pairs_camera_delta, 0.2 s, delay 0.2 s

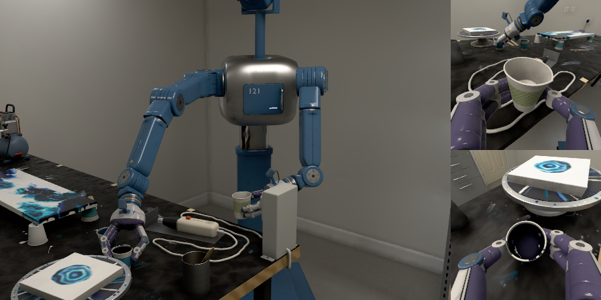R -265 276 1129, 2 77 -64, -100 2 0, 40, tips 0 -29 145, 12 28 146, -12 28 146. L 58 179 1362, -91 40 -14, -25 -24 94, 45, tips 0 31 146, 12 -32 146, -12 -30 147. Camera 586, -1 -97 -25

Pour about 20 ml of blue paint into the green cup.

R: position x=+42 y=-47 z=+21 rotation rx=-0.6 ry=-12.0 rz=-2.3 grip=-15 thumb thumb_x=+0 thumb_y=+5 thumb_z=-1 index index_x=+0 index_y=-3 index_z=-1 middle middle_x=+0 middle_y=-4 middle_z=-1 | L: position x=+0 y=+0 z=+0 grip=-15 thumb thumb_x=+0 thumb_y=-5 thumb_z=-1 index index_x=+0 index_y=+4 index_z=-1 middle middle_x=+0 middle_y=+4 middle_z=-1
